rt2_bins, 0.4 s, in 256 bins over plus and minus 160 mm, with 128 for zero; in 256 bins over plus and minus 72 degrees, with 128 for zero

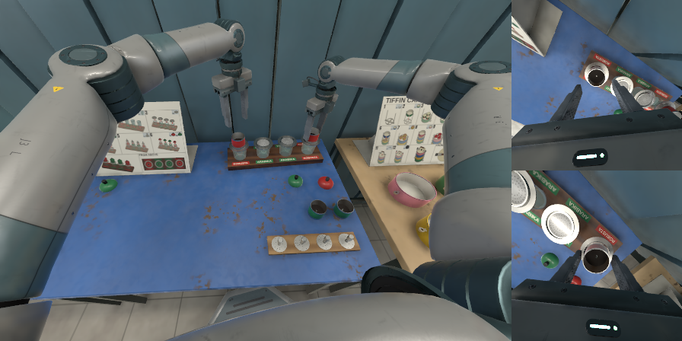R 684 -407 129, -1 0 -100, 42 -91 0, 71. L 721 -79 225, 0 0 -100, 50 -86 0, 72. Base. Head -13 49. Camera 133 -20 596, 64 -15 -76, -22 -97 0

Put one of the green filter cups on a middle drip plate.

0 115 153 192 128 128 132 113 128 128 128 128 128 128 112 128 128 128 128 128
